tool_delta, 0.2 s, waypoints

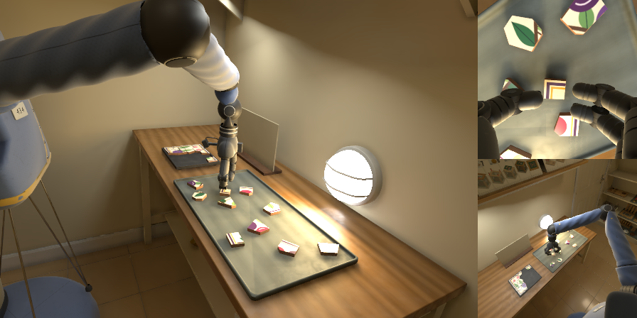R -14 472 952, 0 100 0, 11 0 99, 36, tips 0 -30 159, 15 28 160, -15 29 161. Base. Camera 519, 3 37 93, 100 -7 0

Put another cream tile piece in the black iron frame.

R498498503500499501501t500500500i500500500m500500500 B500500500
